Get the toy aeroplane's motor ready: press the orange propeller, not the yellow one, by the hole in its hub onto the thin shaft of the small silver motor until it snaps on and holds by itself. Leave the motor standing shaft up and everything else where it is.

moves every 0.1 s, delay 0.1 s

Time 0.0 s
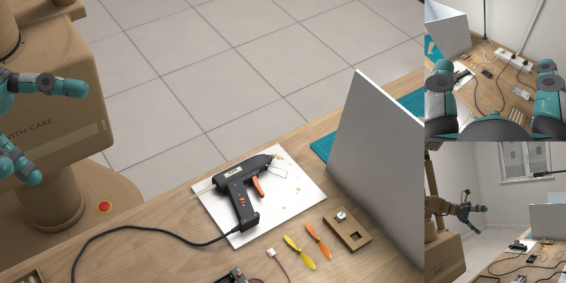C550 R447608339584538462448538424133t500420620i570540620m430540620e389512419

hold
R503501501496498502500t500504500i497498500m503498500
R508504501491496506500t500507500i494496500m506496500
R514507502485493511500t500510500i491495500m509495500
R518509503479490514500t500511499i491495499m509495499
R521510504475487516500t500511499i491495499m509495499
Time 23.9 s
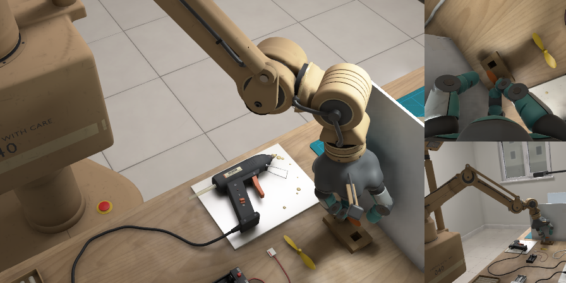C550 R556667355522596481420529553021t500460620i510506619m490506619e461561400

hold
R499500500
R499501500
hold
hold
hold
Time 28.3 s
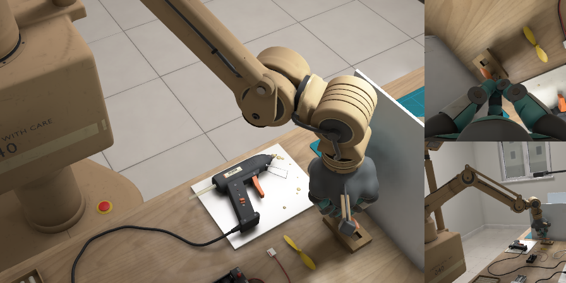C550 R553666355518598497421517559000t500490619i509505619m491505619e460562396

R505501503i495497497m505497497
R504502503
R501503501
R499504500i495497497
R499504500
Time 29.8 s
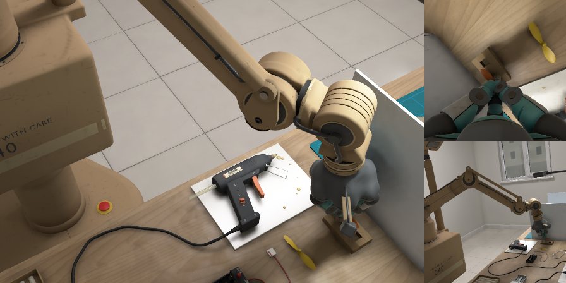C550 R554669356519598497421517559000t500493617i506503617m494503618e461564396

Rt500503499i495497496m503498498
Rt500502499m504497497
Rt500502499i497498497m507496495
Ri499500499m506497495
R500509499i501500500m505497496
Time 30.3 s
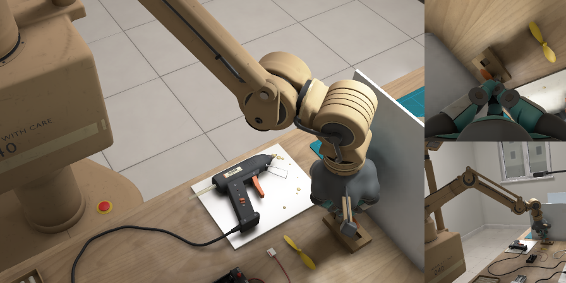C550 R554669356519598497421517559000t500492619i504502616m494504618e461564396

Ri501501501
R501509499i503502502m503498498
Rt500503498m502499499
Ri499499499
Ri500500499m500500499
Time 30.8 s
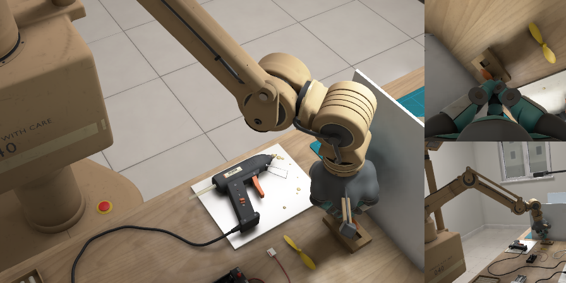C550 R554669355519598497421517559000t500492618i505503617m495503617e461565396

R501506500t500501499i501501501m500500499
R501499500t500499500m499500500
R500493500t500498501i502501502
R500490501t500497500i503501501m497502501
R499487500t500496500i502501501m496502502
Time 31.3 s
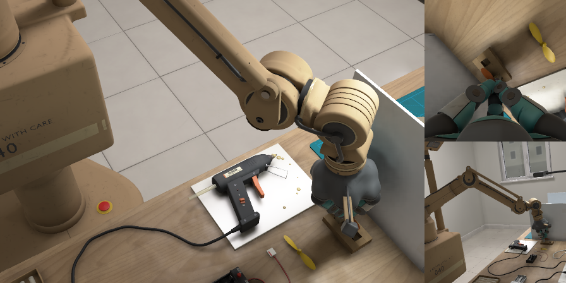C550 R554668355519598497421517559000t500489620i508505619m494503618e461563397

R497484499t500491501i506503503m493504504
R495480498500500499500t500489501i508505504m490506505
R491474499499501497500t500488500i510506503m488507504
R488470502498503495500t500489500i512507499m486508500
R484470507496505491500t500489500i513507498m486508498
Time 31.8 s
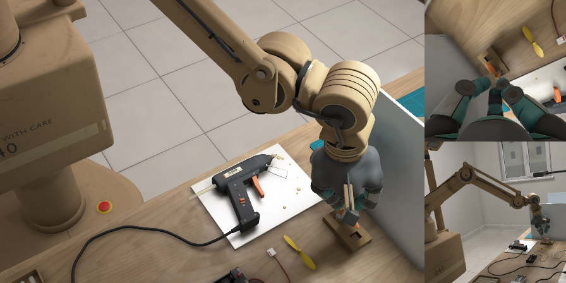C550 R551657355521598496422519559015t500477620i514508622m487508622e455552398

R481472510495506488500t500489500i515509500m484509500
R480474512494507486500t500489500i513508500m487508500
R481477511495507487500t500489500i512507500m488507500
R484480510496506488500t500489500i511506499m490506499
R487484508497505490500t500488499i511506499m489506499
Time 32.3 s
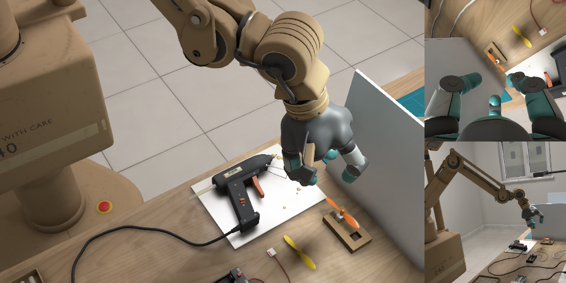C550 R542643360541590484436541565051t500461620i530517620m470517620e442534406

R490488506497503493500t500488500i511506500m489506500
R493492504498502495500t500490500i510506500m490506500
R497496502t500494500i507504500
Rt500498500
Rt500501500m498501500
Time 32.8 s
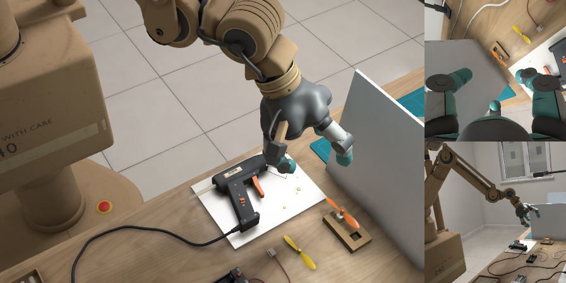C550 R538638362549585479443549566079t500447620i542524620m458524620e438530408

Rt500502500
hold
hold
hold
hold
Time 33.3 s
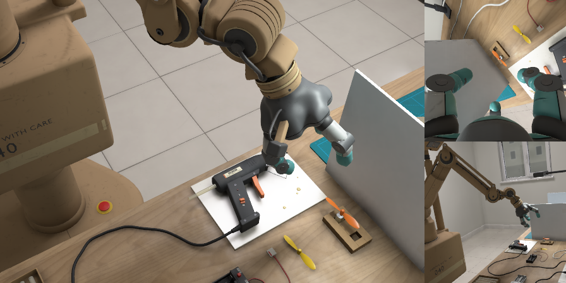C550 R538639362549585479443549566080t500449620i544525620m457525620e438530408

hold
hold
hold
hold
hold
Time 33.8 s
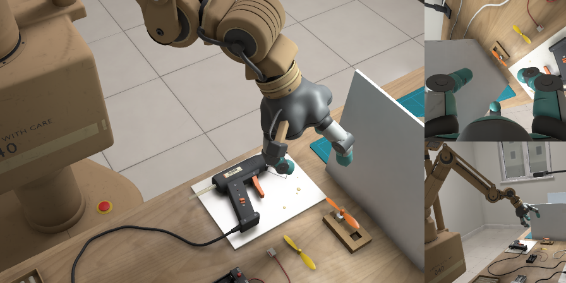C550 R538639362549585479443549566080t500449620i544525620m457525620e438530408

done
